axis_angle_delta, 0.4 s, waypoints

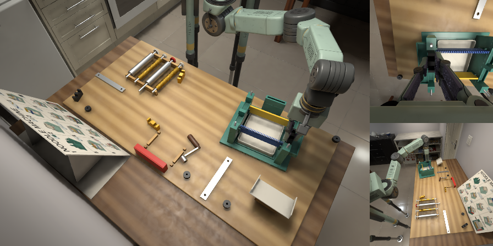R 782 248 149, 0 0 -100, -38 -93 0, 14. Base. Camera 1196 -12 795, -54 -9 -83, -12 99 -3

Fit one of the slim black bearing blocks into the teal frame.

position: 0.0 0.0 -2.1; rotation: -0.62 0.65 -0.44 0.1; gripper: 0.0
base: 0.0 0.0 0.0
